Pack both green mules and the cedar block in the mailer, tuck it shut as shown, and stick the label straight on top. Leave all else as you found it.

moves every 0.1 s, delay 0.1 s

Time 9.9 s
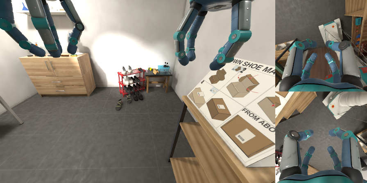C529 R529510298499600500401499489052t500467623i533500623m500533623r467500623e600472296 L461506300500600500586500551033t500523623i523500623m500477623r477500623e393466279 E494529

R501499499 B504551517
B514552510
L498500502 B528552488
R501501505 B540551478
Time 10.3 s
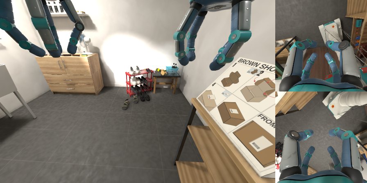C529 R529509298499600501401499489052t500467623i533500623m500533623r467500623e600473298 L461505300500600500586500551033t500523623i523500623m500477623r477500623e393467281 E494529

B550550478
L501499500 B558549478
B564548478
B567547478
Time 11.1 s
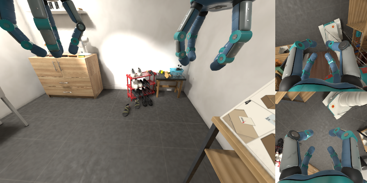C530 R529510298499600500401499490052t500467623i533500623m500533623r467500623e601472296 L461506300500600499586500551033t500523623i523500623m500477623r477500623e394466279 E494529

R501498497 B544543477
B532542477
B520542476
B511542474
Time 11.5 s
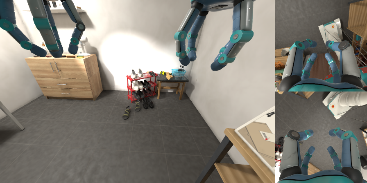C530 R529510297499600500401499490052t500467623i533500623m500533623r467500623e601472295 L461506300500600499586500551033t500523623i523500623m500477623r477500623e394466278 E494529

B507542469
B505541478
B504540482
B504539475
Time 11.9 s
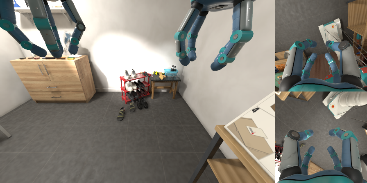C529 R530510297499600500401499490052t500467623i533500623m500533623r467500623e600472296 L461506300500600500586500551033t500523623i523500623m500477623r477500623e393467280 E494529

B504538471
B504537464
B504536454
R501499500 L501499500 B503535446
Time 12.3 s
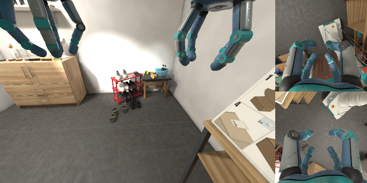C529 R529510298499600500401499490052t500467623i533500623m500533623r467500623e600472296 L461506300500600500586500551033t500523623i523500623m500477623r477500623e394467280 E494529

B502533439
B501531439
B500528437
B500526431
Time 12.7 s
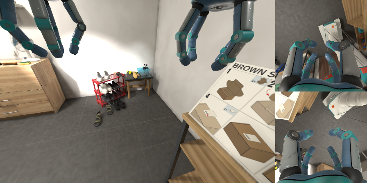C529 R530510297499600500401499490052t500467623i533500623m500533623r467500623e602472294 L462506300500600500586500551033t500523623i523500623m500477623r477500623e395467282 E494529

B499524426
B498522421
L501498499 B498519421
R500499499 B497515422
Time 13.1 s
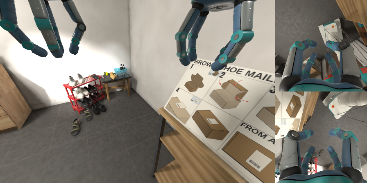C529 R530510298499600500401499490052t500467623i533500623m500533623r467500623e601472296 L462506300500600500586500551033t500523623i523500623m500477623r477500623e394467280 E494529

B496513418
B496510419
R501498499 B497506422
B498503422
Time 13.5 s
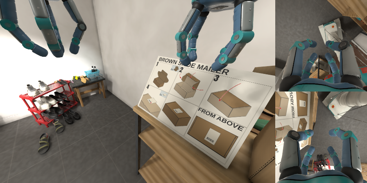C529 R530510297499600500401499490052t500467623i533500623m500533623r467500623e601472296 L462506300500600500586500551033t500523623i523500623m500477623r477500623e394466280 E494529

B499500420
L502499500 B500498421
B500495424
B501492427
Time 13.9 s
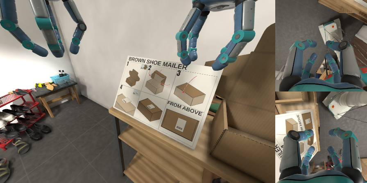C529 R530510297499600500401499490052t500467623i533500623m500533623r467500623e601472296 L462506300500600500586500551033t500523623i523500623m500477623r477500623e394466280 E494529

B502489431
B501487437
B501484443
L499499499 B501482449
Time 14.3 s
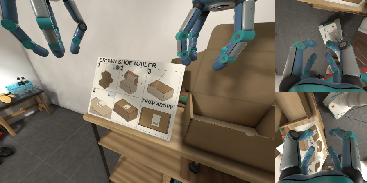C529 R530510297499600500401499490052t500467623i533500623m500533623r467500623e601472296 L462506300500600500586500551033t500523623i523500623m500477623r477500623e394466280 E494529

B500480460
B498478466
B497477467
B497475467
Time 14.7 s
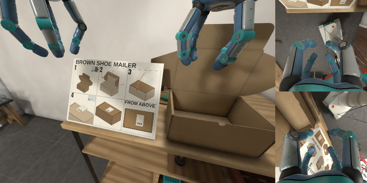C530 R530510297499600500401499490052t500467623i533500623m500533623r467500623e601472296 L462506300500600500586500551033t500523623i523500623m500477623r477500623e394466279 E494529

B497474472
B497473482
R499499500 B497472489
hold
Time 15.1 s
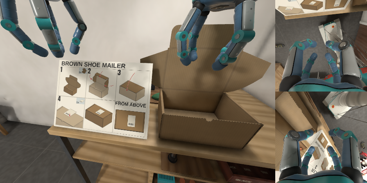C529 R530510297499600500401499490052t500467623i533500623m500533623r467500623e601472295 L462506300500600500586500551033t500523623i523500623m500477623r477500623e394466280 E494529

L500498497
hold
hold
hold
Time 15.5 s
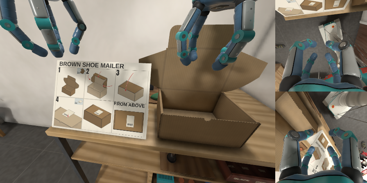C529 R530509297499600500401499490052t500467623i533500623m500533623r467500623e601472296 L462506300500600500586500551033t500523623i523500623m500477623r477500623e394466280 E494529

R500499499
hold
hold
hold
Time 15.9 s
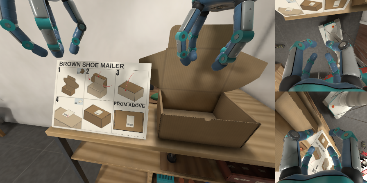C529 R530510298499600500401499490052t500467623i533500623m500533623r467500623e601472296 L462506300500600500586500551033t500523623i523500623m500477623r477500623e394466280 E494529

B500500499
B500500496
B497500485
B497500478
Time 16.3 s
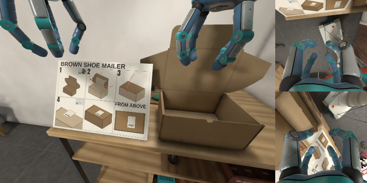C530 R530510298499600500401500490052t500467623i533500623m500533623r467500623e601472296 L462506300500600500586500551033t500523623i523500623m500477623r477500623e394466279 E494529

B498499473
B499498468
R500499501 B500497462
L501499501 B501496457
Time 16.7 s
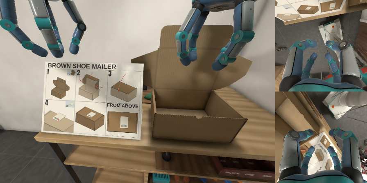C529 R530510298499600500401499490052t500467623i533500623m500533623r467500623e601472296 L462506300500600500586500551033t500523623i523500623m500477623r477500623e394467280 E494529

R501499499 B502494453
B502493449
B502491445
R501499500 L501499500 B502489440
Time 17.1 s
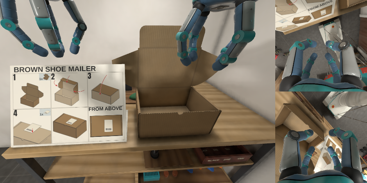C529 R530510297499600500401499490052t500467623i533500623m500533623r467500623e603472294 L462506300500600500586500551033t500523623i523500623m500477623r477500623e395466282 E494529

B503487436
B503484434
B503481432
L500499500 B504479429
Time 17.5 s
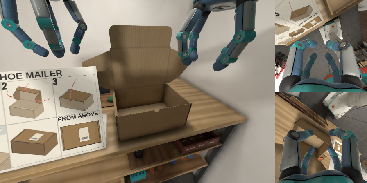C529 R530510297499600500401499490052t500467623i533500623m500533623r467500623e601472296 L462506300500600500586500551033t500523623i523500623m500477623r477500623e394466280 E494529

B505476425
R501499500 B506474426
B507471425
B509468428
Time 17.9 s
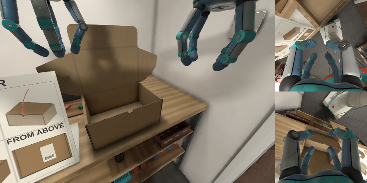C529 R530510298499600500401499490052t500467623i533500623m500533623r467500623e601472296 L462506300500600500586500551033t500523623i523500623m500477623r477500623e394466280 E494529

B510465435
B509463438
B508461440
B508458444
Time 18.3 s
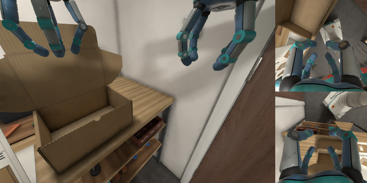C529 R530510298499600500401499490052t500467623i533500623m500533623r467500623e602472296 L462506300500600500586500551033t500523623i523500623m500477623r477500623e395466280 E494529

B508455447
B508453449
R500499500 B507451452
B506448456
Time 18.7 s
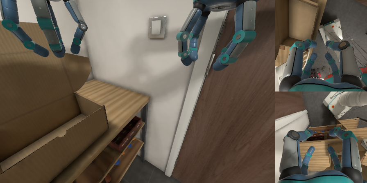C529 R530510298499600500401499490052t500467623i533500623m500533623r467500623e603472294 L462506300500600500586500551033t500523623i523500623m500477623r477500623e396466283 E494529

L501499499 B505446461
B505444466
B504442471
B503440476
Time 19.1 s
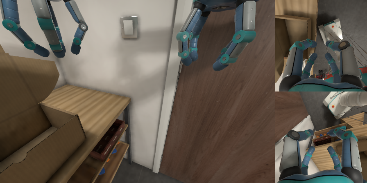C529 R531510298499600500401499490052t500467623i533500623m500533623r467500623e602472296 L463506300500600500586500551033t500523623i523500623m500477623r477500623e395467280 E494529

B502438483
B502436489
B501435495
B500434501
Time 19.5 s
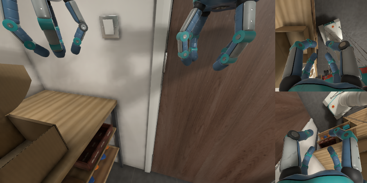C529 R531510298499600500401499490052t500467623i533500623m500533623r467500623e602472296 L463506300500600500586500551033t500523623i523500623m500477623r477500623e395467280 E494529

L499498498 B498433507
B497432512
hold
hold
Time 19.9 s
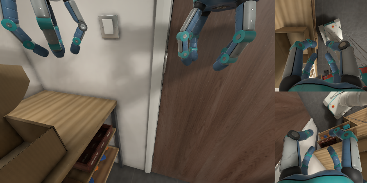C529 R530510298499600500401499489052t500467623i533500623m500533623r467500623e601472296 L462506300500600500586500551033t500523623i523500623m500477623r477500623e394466280 E494529

L503499500
hold
hold
hold
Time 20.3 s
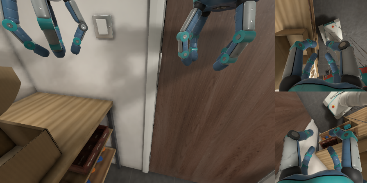C529 R531510298499600500401499490052t500467623i533500623m500533623r467500623e601472295 L463506300500600500586500551033t500523623i523500623m500477623r477500623e394466280 E494529

hold
hold
hold
B500500501
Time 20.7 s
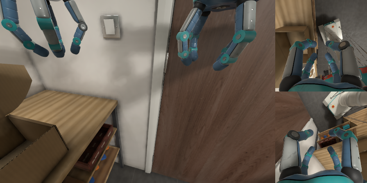C529 R530510297499600500401499489052t500467623i533500623m500533623r467500623e602472296 L462506300500600500586500551033t500523623i523500623m500477623r477500623e395466280 E494529

R499499500 L499499499 E512503
R496499500500499500500 L496499498500499500500 E538509
R500499500500500500500 L500499501500500500500 E570516
R504498496 E593521
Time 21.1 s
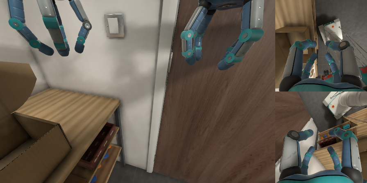C530 R534509296500600500400500494052t500467623i533500623m500533623r467500623e605472290 L466506302500600499588500547033t500523623i523500623m500477623r477500623e398466285 E497530

E597522
L499499500 E580518
hold
hold
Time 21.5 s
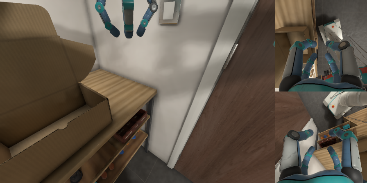C535 R558507278500600500406499533052t500467623i533500623m500533623r467500623e622470246 L497503309500600500600500509033t500523623i523500623m500477623r477500623e428464320 E519535

hold
hold
hold
hold
